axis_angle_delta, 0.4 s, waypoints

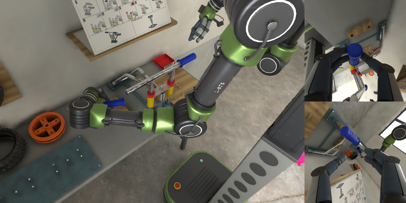R 404 -79 399, -8 75 -65, -72 41 56, 43, tips 0 -31 145, 12 30 147, -12 30 146. L 469 366 238, 15 -55 -82, 82 -40 41, 22, tips 0 19 144, 12 -21 146, -12 -20 146. Base. Camera -62 656 960, 44 -46 -77, -69 -72 4

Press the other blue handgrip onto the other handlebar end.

right thumb: 0.0 0.1 0.0; middle: 0.0 -0.1 0.0
left position: -4.6 3.5 7.7; rotation: -0.37 0.71 0.60 23.2; gripper: 0.9; thumb: 0.0 -2.6 -1.1; index: 0.0 2.5 -1.1; middle: 0.0 2.4 -1.0
base: 0.0 0.0 0.0
